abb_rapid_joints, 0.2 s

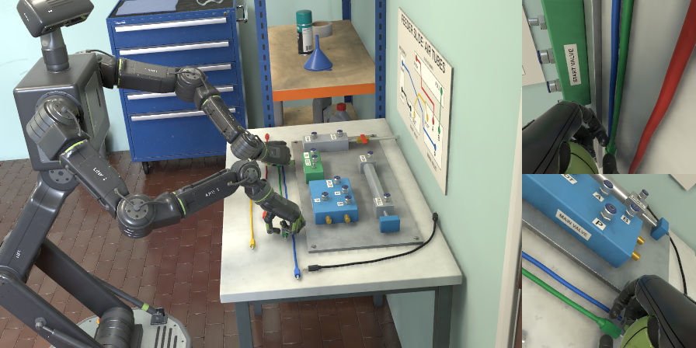R joints 45 33 -44 80 35 -69 32, 596 -241 821, -8 1 -100, 100 -2 -8, 10, tips 17 29 106, 18 64 106, 6 43 74, -10 40 66, -21 39 59. L joints 75 9 -111 63 31 -87 52, 600 181 827, -3 79 -61, -100 2 7, 1, tips 18 -37 105, 19 -61 105, 6 -45 63, -10 -43 56, -22 -42 51. Torso joints 427. Base. Camera 563 -1787 1802, -1 89 -46, 100 -3 -8
T_ROB_R: MoveAbsJ [44.8,33.2,-44.2,79.8,34.8,-68.9,31.9], vmax, fine, tool0;
T_ROB_R: g_MoveTo 10.3;
T_ROB_R: Set_thumb [17.5,28.6,106.2];
T_ROB_R: Set_index [17.9,64.4,106.3];
T_ROB_R: Set_middle [6.3,43.4,74.1];
T_ROB_R: Set_ring [-10.0,40.2,65.9];
T_ROB_R: Set_little [-21.1,39.3,59.1];
T_ROB_L: MoveAbsJ [75.5,8.8,-110.9,63.1,31.5,-87.4,51.9], vmax, fine, tool0;
T_ROB_L: g_MoveTo 1.4;
T_ROB_L: Set_thumb [17.8,-36.6,105.0];
T_ROB_L: Set_index [18.6,-61.1,105.1];
T_ROB_L: Set_middle [6.5,-44.8,63.4];
T_ROB_L: Set_ring [-9.9,-43.0,56.0];
T_ROB_L: Set_little [-22.2,-41.5,51.0];
Set_torso [426.6];
Set_base [0.0,0.0,0.0];

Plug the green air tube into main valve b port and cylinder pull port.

T_ROB_R: MoveAbsJ [44.9,32.9,-44.5,79.3,35.0,-69.2,31.8], vmax, fine, tool0;
T_ROB_R: g_MoveTo 11.3;
T_ROB_R: Set_thumb [17.5,28.4,106.0];
T_ROB_R: Set_index [16.8,66.3,109.3];
T_ROB_R: Set_middle [6.2,43.6,73.5];
T_ROB_R: Set_ring [-10.1,40.4,65.4];
T_ROB_R: Set_little [-21.2,39.0,59.1];
T_ROB_L: MoveAbsJ [75.2,8.8,-111.0,62.7,31.7,-87.3,51.7], vmax, fine, tool0;
T_ROB_L: g_MoveTo 0.4;
T_ROB_L: Set_thumb [18.5,-40.8,103.2];
T_ROB_L: Set_index [19.1,-57.8,104.8];
T_ROB_L: Set_middle [6.5,-44.7,63.9];
T_ROB_L: Set_ring [-10.2,-43.3,56.5];
T_ROB_L: Set_little [-21.8,-41.7,51.4];
Set_base [-0.1,0.0,0.0];
